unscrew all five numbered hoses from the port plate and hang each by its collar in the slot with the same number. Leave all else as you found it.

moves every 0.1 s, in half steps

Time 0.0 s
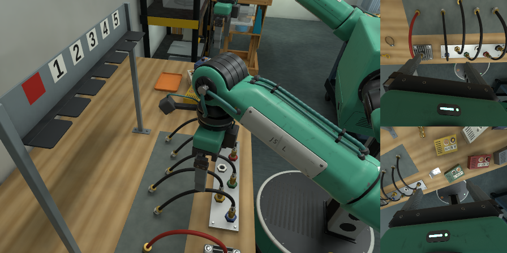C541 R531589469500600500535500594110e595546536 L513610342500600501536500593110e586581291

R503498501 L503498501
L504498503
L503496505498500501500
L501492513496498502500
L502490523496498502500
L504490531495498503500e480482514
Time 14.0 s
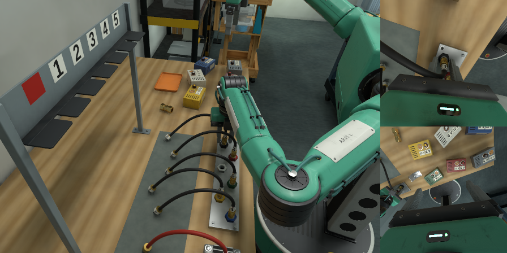C541 R544588499500600500535500594110e612548561 L535658414500600500600500508030e550603323

L503498501501392502500
L503498501500390500500
L502500499500392500500
L503500501500392500500e498500501
L503500501500390500500
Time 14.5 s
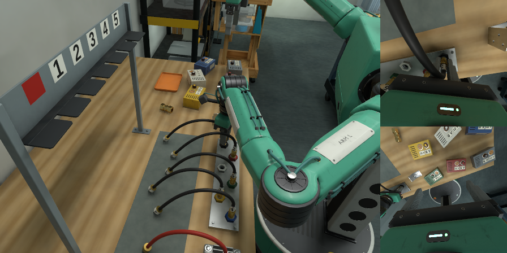C541 R544588499500600500535500594110e612548561 L535657414500600500544500590017e550603323

L503500501501390502500
L503500501501390502500
L503500501501392502500
L503500501501392502500e499502503
L503500501501390502500
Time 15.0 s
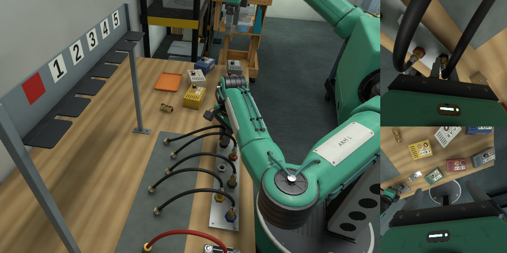C541 R544588499500600500535500594110e612549561 L535657414500600500444500583017e550605323

L503500501501394502500
L502500504500420500500
L502500504500460500514
L502500504501524502500
L501500502498582501500
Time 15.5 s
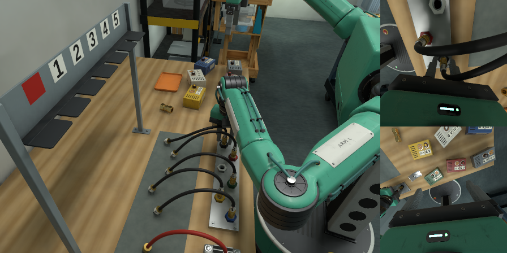C541 R543588499500600500535500594110e612549561 L535657414500600501412500548031e550606323

L503498501498604501500e496490502
L503498501500608500500
L502498499499610498500
L502500499499610498500
L501498502500610500500
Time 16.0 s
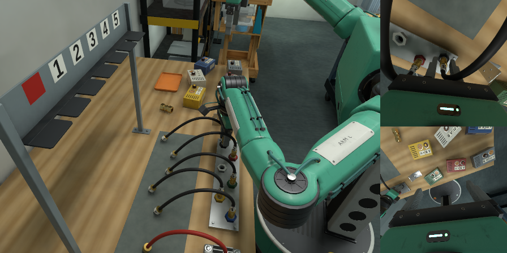C541 R544588499500600500535500594110e612548561 L535658414500600500496500600031e550604323

L503498501500608500500e497492504
L503498501500610500500
L503498501500608500500
L503498501499610498500
L502498499497610499500e495492504
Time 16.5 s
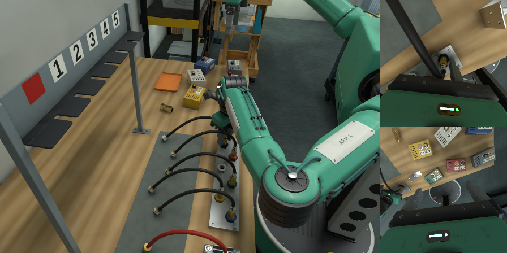C541 R544588499500600500535500594110e612548561 L535658414500600500585499553031e550603323

L503498501498608501500
L503498501500604500500
L503498501500578500500
L503498501500548500500
L503498501500522500500
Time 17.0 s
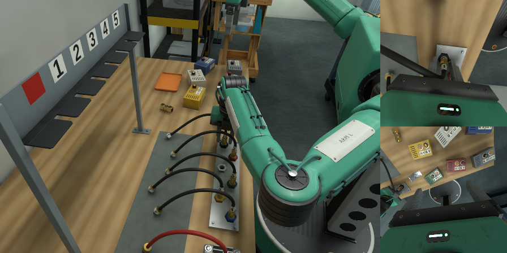C541 R543588499500600500535500594110e612548561 L535658414500600500597500476031e550602323

hold
hold
L503498501498454501469e496494502
L503498501498408501500
L503498501500392500500
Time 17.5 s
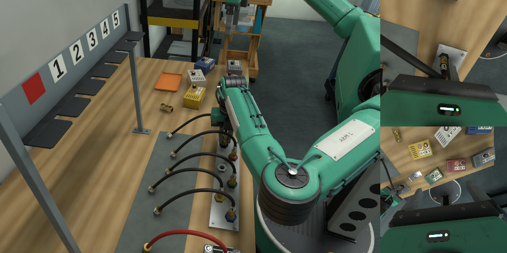C541 R544588499500600500535500594110e612548561 L535658414500600500600500507017e549602323

L501498502501390502500
L501498502501390502500
L501498502501390502500e499504503
L501498502501390502500
L501498502501390502500
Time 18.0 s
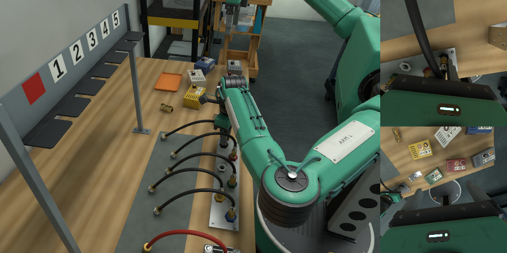C541 R544588499500600500535500594110e612548561 L535657414501600500544499590017e550603323

L501498502499390503500
L501498502499390503500e498502501
L501500502499390503500
L501500502499390503500
L501500502499390503500
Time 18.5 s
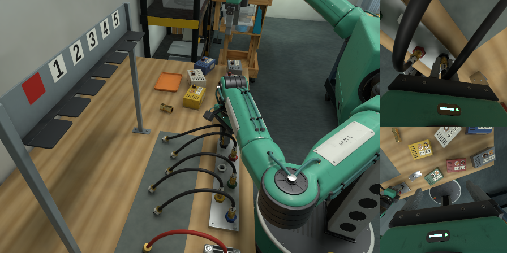C541 R544588499500600500535500594110e612548561 L535657414501600500444500583017e550605323

L501500502499394503500e498504501
L501500502499422503500
L501500502500460500514
L501500502500524500500
L501500502498580501500
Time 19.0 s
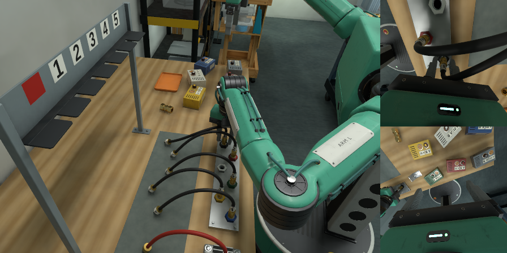C541 R543588499500600500535500594110e612549561 L535658414501600500412500548031e550606323

L503498501500604500500
L503498501500610500500e498494501
L502498499500610500500
L502498499500608500500
L503500501500608500500e498494501
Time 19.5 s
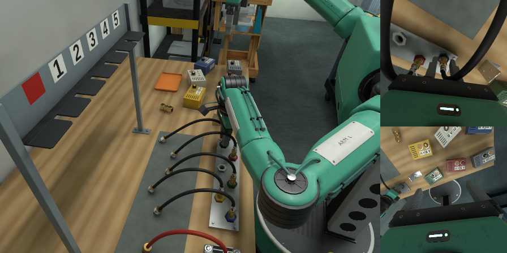C541 R544588499500600500535500594110e612548561 L535657414500600500496500600031e550605323

L503498501500610500500
L503496501500610500500
L503498501500610500500
L502498499498608501500e496494506
L502498499498608501500
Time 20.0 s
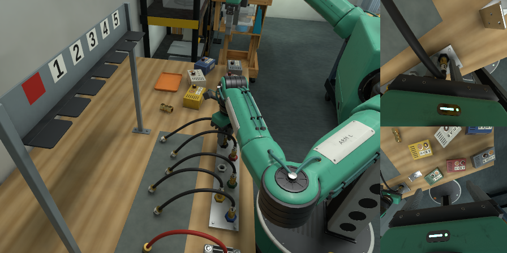C541 R543588499500600500535500594110e612548561 L535657414500600500584500554031e550603323

L503498501499610498500
L503498501499606498500e495490504
L501498502500578500500
L503498501500540500469
L503498501500476500500
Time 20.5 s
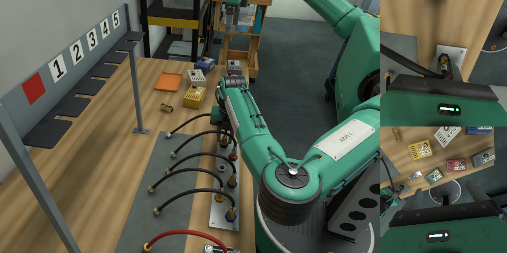C541 R543588499500600500535500594110e612549561 L535657414501600500598500479019e550601323

L502498499499420503500
L500498500499394503500
L500500500500392500500
L500500500501390502500e499502503
L503500501499390503500
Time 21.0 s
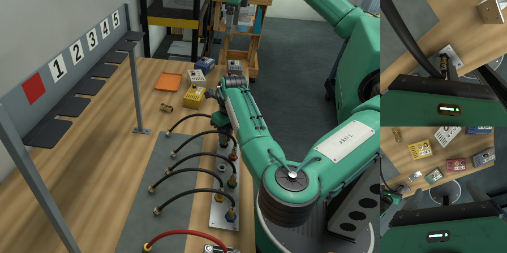C541 R544588499500600500535500594110e612548561 L535657414500600500576500565017e550603323

L503500501500390500500
L503500501501392502500
L503500501499392503500e498502501
L503498501500398500500
L503494501500420500500
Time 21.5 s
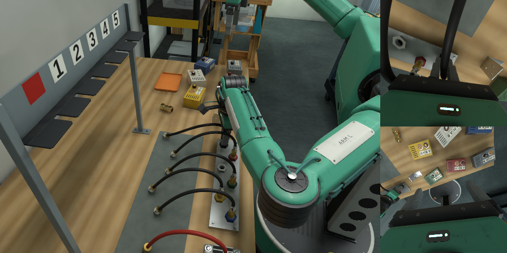C541 R543588499500600500535500594110e612549561 L535657414500600500494500600017e550604323

L503490501501450502500
L503490501501476502500
hold
hold
hold
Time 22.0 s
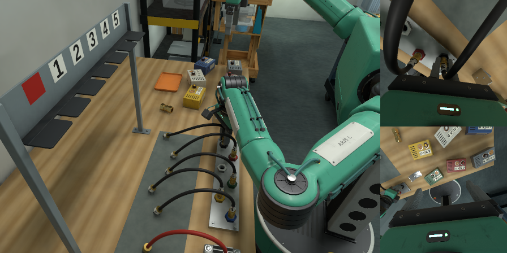C541 R543588499500600500535500594110e612549561 L535657414500600500462500592017e550604323

L501490502498470501500
L501490502498438501500
L501490502501428502500
L503496501501428502500
L503500501500428500500e498498501
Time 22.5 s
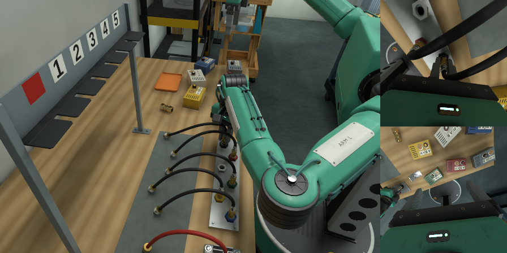C541 R544588499500600500535500594110e612548561 L535656414500600500422500562017e550605323

L503500501500432500500
L503498501500458500500
L503496501500486500500
hold
hold
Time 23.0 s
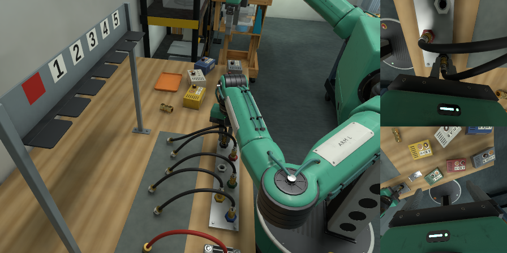C541 R543588499500600500535500594110e612549561 L535656414501600500406500534017e550605323

hold
L503490501500516500500
L503484501500536500500
L503488501498566501500
L502494499498594501500
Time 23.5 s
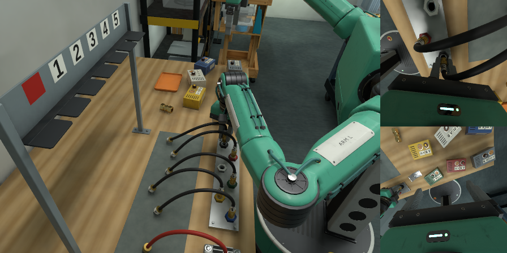C541 R543588499500600500535500594110e612549561 L535654414501600500414500552017e550604323

L502498499500606500500
L505498506497602499500e492494511
L512500541483562501500e458496566
L518504571469520504500
L516526563462502504500e439506625
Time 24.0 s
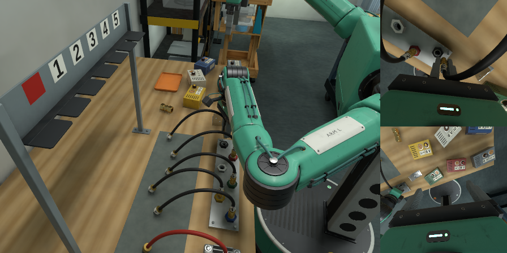C541 R544588499500600500535500594110e612548561 L537655422499599488475511596017e542604337

L511548537465500505500e458492604
L506534513480500505500e478482557
L504512500495500503513e492484517
L503502496
hold
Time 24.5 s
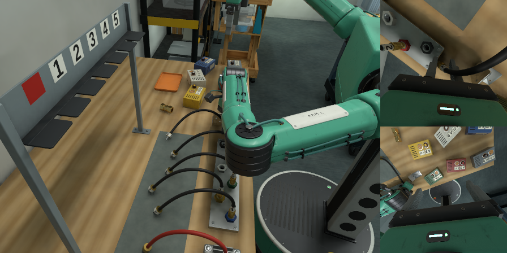C541 R544588499500600500535500594110e612548561 L538663427496596471475527593030e536601350

hold
hold
hold
hold
hold
L507466514500500500515e491460519
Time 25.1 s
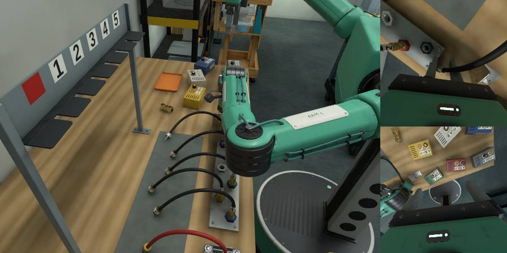C541 R544588500500600500535500594110e612548561 L538663427496596472475527593030e536601350

L511432528500500500530e487428533
Re497498499 L505420535503502501500e489426534
L490426536504504500500e495426527
L456442534512506501500e500452513
L422458532519510502500e503480496
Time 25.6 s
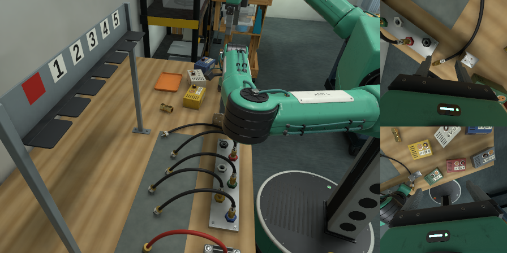C541 R544588500500600500535500594110e612548561 L535645436495597476477522595060e534583357

L405470524521512501500
L399478516519514502500
L401486504515514504500
L397492493512512507500
L398498484510510507500
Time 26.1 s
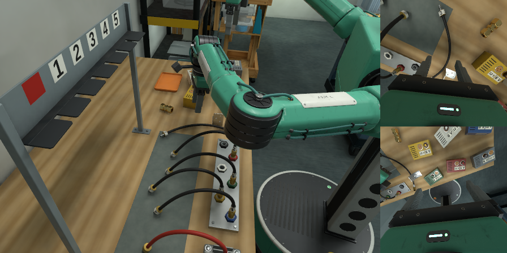C541 R544588500500600500535500594110e612548561 L507639439490599493488506599060e535583353

L398500479508512507500
L399502477508512507500
L406502478505510506500
L445502486503506505500
L482500495
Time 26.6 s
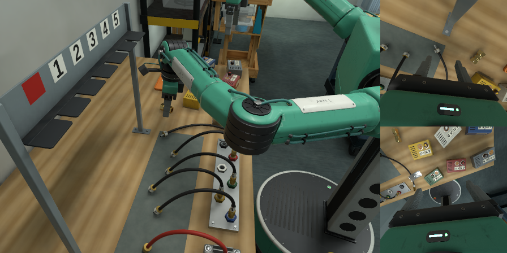C541 R543588499500600500535500594110e613548561 L483640434485599499497500600060e535586352

hold
hold
L503510496500486500473
L500522491500472500500
L499526489500468500500
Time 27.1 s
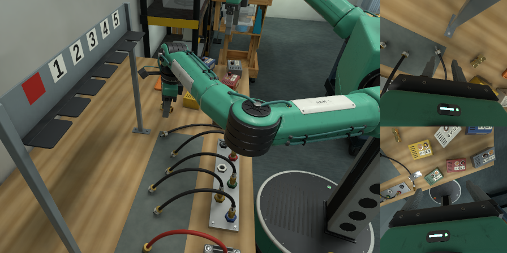C541 R544588500500600500535500594110e613548561 L482642433485599498487500599032e535587352

L501526488502466499500
L502524490502466499500
L500522491500468500500e499504507
L500524491500468500500e497506508
L502524490500468500500
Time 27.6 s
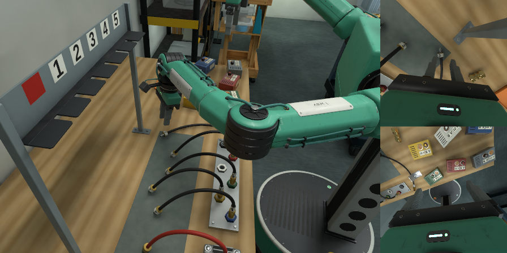C541 R544588500500600500535500594110e613548561 L481650430487599494457499590033e535590352

L501528488500468500500
L499534489500470500500
L498536492500478500500
L499538494500488500500
L497540495
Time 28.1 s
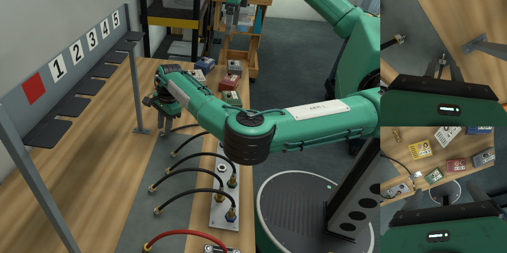C541 R543588500500600500535500594110e612548561 L481660427489599491437500578033e535595353

L498536496500500500500
L501522497
hold
L500500500500500500468
hold
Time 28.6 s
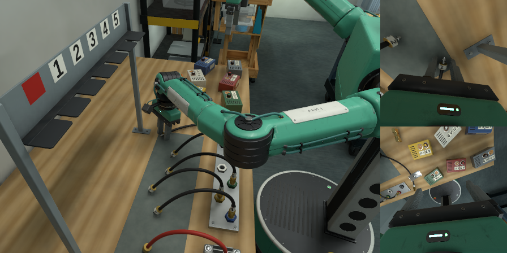C541 R544588500500600500535500594110e613548561 L480665427489599491437500578032e535598353

hold
hold
L504500498
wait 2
L507468497495506513500e501478493
L514436496488514526500e502460486
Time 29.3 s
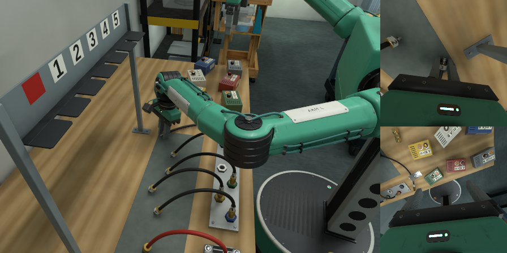C541 R543588500500600500535500594110e612548561 L480663426485598490438499579018e535596352

L514420496486516531500e502460486
L514426496488514530500e505462487
L512424497488514530500
L512426497487516528500
L512424497487516528500
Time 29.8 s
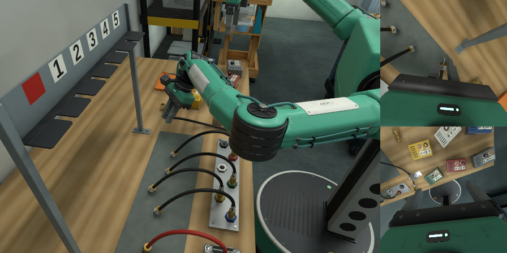C541 R543588500500600500535500594110e613549561 L483642425456588483452493588018e537585347

L514426498486514531500
L513426499486514531500
L513426499485516529500e506466493
L513426499487516528500e506464495
L513424499488514530500e507468492
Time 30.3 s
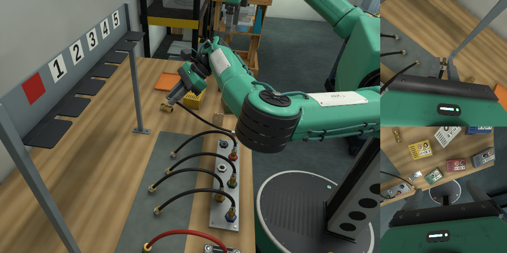C541 R543588500500600500535500594110e612548561 L486622425430569482469493595018e539575343

L514424496488514530500e510470489
L511420495488516532500
L510418493490516531500
L507418490490516531500
L503416488492518530500e522478467
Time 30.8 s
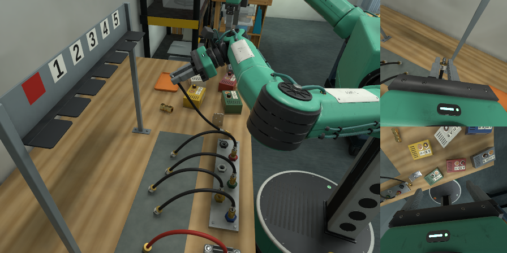C541 R544588500500600500535500594110e612548561 L489600423411544488485497599018e543568337

L501414484494518529500e527480459
L496414478496518530500e531492448
L488414470498520529500e537502438
L483414464499522531500e544508433
L482416457501520530500
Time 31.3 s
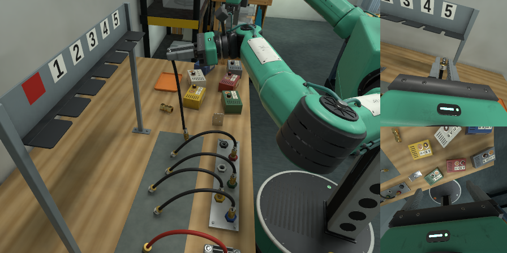C541 R544588499500600500535500594110e612548561 L486577416402517504504498600018e553566322

L478426444501518526500
L476442434499514522500
L477462427500508515500
L475478423500504509500
L474490421501502506500e548526456
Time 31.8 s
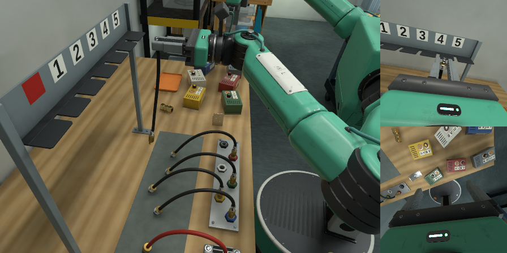C541 R543588499500600500535500594110e612548561 L479564398401500515515500599018e568575304

L474494421
L474494421500500504500
L477496427500500504500
L489498457
L499496487
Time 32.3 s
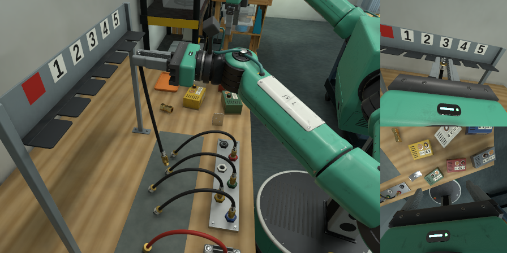C541 R543588499500600500535500594110e612548561 L472564378401497516516500599018e579582295

hold
hold
hold
hold
L505496502
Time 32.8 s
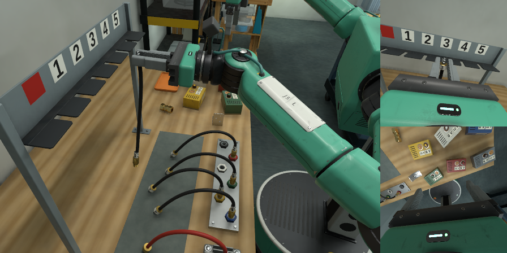C541 R543588499500600500535500594110e612548561 L472564378401497516516500599018e579582295

hold
hold
hold
hold
hold
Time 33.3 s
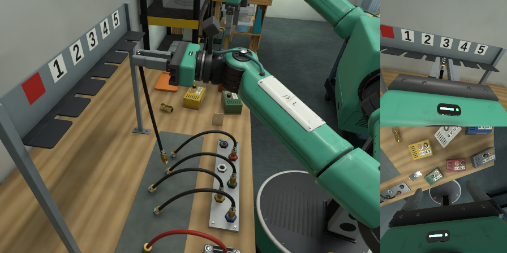C541 R543588499500600500535500594110e612548561 L472564378401497516516500599018e579582295

hold
L482496508
L460494514
L452496516
L454498515e471480522
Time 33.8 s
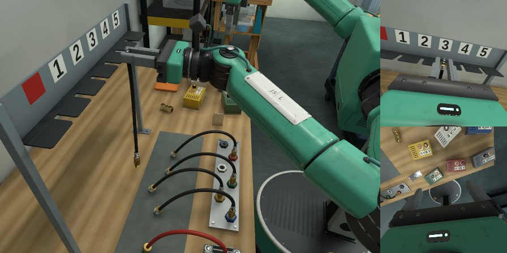C541 R543588499500600500535500594110e612548561 L464563381401497516516500599018e574580298

L455498512
L458496509
L470506507
L485514505
L496510502
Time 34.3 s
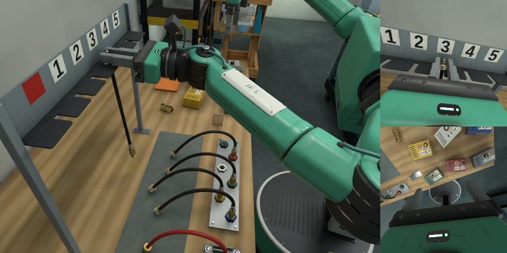C541 R543588499500600500535500594110e612548561 L454565383401497516516500599018e568577303

L502502499500502500522
L503500501
L503500501500500500500
L503498501
hold
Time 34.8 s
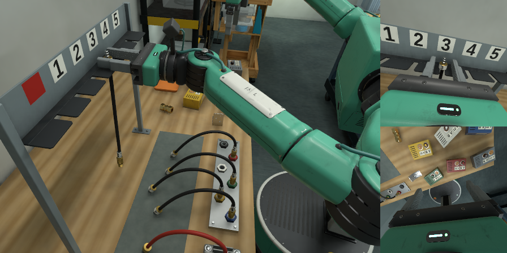C541 R543588499500600500535500594110e612548561 L454566383401496517517500599040e568578303

hold
L548492493
L592490488499500498500
L607502492496502491500
L598520503492504482500
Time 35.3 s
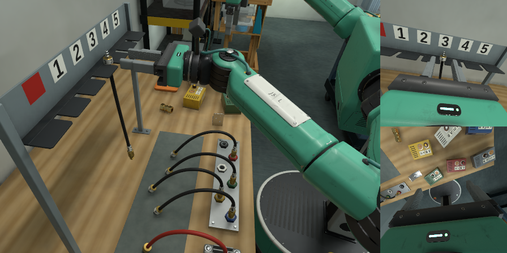C541 R544588499500600500535500594110e612548561 L469566381401499517517500599040e576581297

L581540513489506472500
L566552518487508467500
L558554521487508467500
L558554519487508467500
L556552520486508465500e497490504
